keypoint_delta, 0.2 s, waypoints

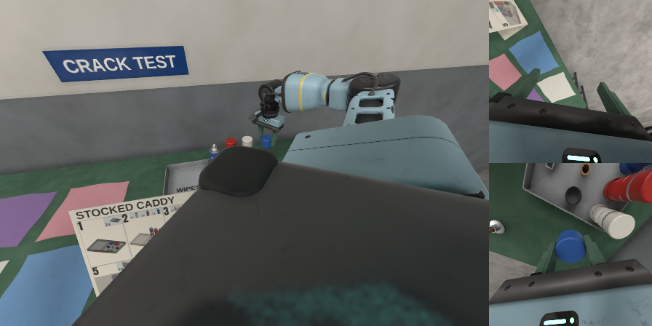R 95 446 649, 0 100 1, -80 0 60, 49. L -576 182 -97, 0 100 0, -46 0 -89, 110. Base. Head -63 41. Camera 646, 0 66 75, 100 0 0

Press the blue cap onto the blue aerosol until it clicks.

R449492503491500505507499493 L500500500 B500500500 E501500
